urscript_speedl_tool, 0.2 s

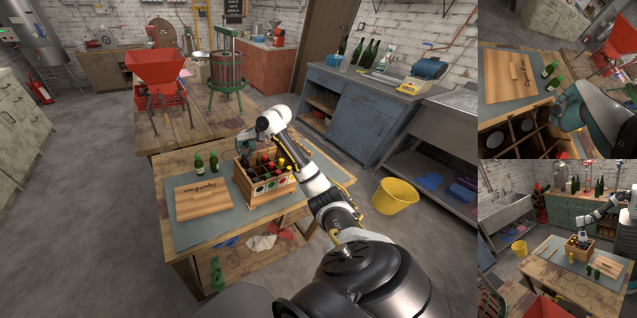R 31 475 553, -1 100 0, -90 -1 44, 9, tips 15 30 124, 15 63 126, 7 45 63, -10 42 57, -22 41 51. Base. Head -35 40. Camera 664, 1 67 74, 100 -2 0

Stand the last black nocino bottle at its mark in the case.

speedl(in_tool([-0.003, -0.016, 0.117, -0.15, 0.00, 0.00]), a=5)
rq_move(255)
set_thumb([0.005, -0.003, 0.004])
set_index([0.000, 0.000, 0.000])
set_middle([0.000, 0.000, 0.000])
set_ring([0.002, 0.005, -0.005])
set_little([0.000, 0.000, 0.000])
set_base([0.000, 0.000, 0.00])
set_head([0.00, 0.00])
